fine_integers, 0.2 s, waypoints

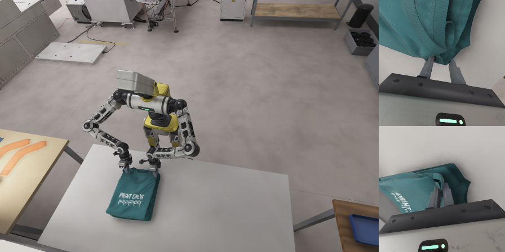R 434 -108 80, 40 4 -91, -91 -9 -41, 8. L 397 107 77, 27 4 -96, -95 -14 -27, 38. Base. Camera 834 565 1391, -55 -21 -81, -27 96 -6
43389,-10801,7982,-20779,18818,-4000,847,39712,10651,7651,-22097,19131,-2624,3761,0,0,0

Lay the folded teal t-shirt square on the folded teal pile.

43444,-10815,7888,-20794,18840,-3972,786,39393,10662,7671,-22528,19509,-1964,4661,-3,0,0
